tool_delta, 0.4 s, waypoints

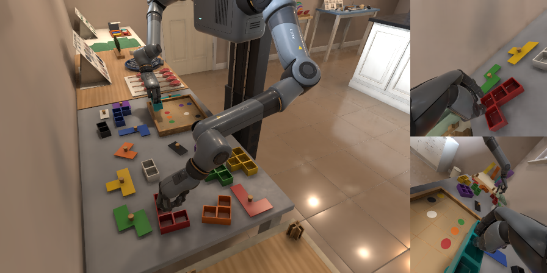R -240 567 1041, 3 99 -10, 38 -11 -92, 0, tips 16 39 124, 24 56 124, 6 55 125, -13 42 57. L -91 575 435, -6 100 -2, 94 6 34, 15, tips 17 -31 124, 25 -63 125, 6 -63 124, -13 -40 67. Base. Camera 674, 0 61 80, 100 0 0

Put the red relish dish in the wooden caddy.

R504468511500501501500t505534482i499484493m500483490r500499500 L493496537502499502501t500500500i500500500m500500500r500500501 B500500500
